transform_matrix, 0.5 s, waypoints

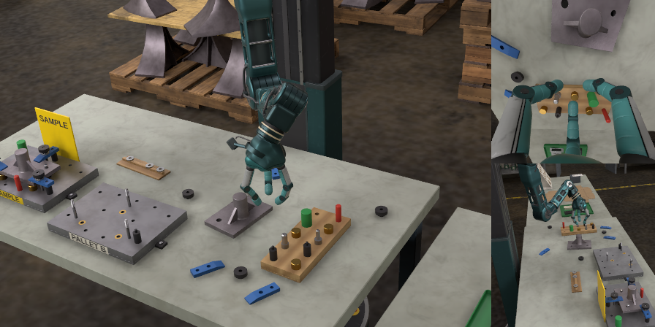R 355 199 118, 1 0 -100, -88 48 -1, 38, tips 0 -27 153, 23 14 153, -23 13 152. Base. Camera 1520 1020 1080, -68 -51 -52, -56 82 -8
matrix: -0.479 -0.878 0.009 0.355 -0.878 0.479 0.000 0.199 -0.004 -0.008 -1.000 0.118; gripper: 0.038; thumb: 0.000 -0.027 0.153; index: 0.023 0.014 0.153; middle: -0.023 0.013 0.152
base: 0.000 0.000 0.000

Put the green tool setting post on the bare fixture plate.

matrix: -0.416 -0.910 0.001 0.303 -0.910 0.416 0.008 0.265 -0.007 0.003 -1.000 0.101; thumb: 0.000 -0.028 0.153; middle: -0.023 0.014 0.152
